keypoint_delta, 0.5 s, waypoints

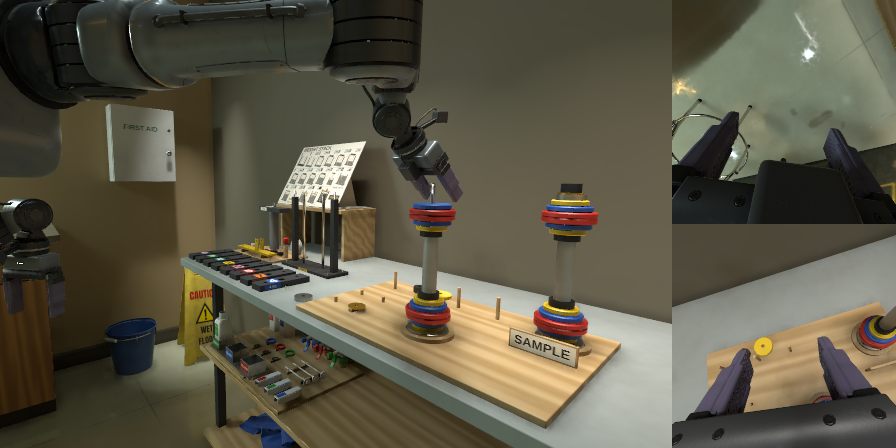R 224 22 790, 59 71 39, 54 2 -84, 70. L -656 287 781, 0 100 0, 99 0 -16, 94. Base. Camera 309, 0 12 99, 100 -1 0

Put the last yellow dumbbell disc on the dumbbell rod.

R545644648529523453473521429 L499500500 B500500500
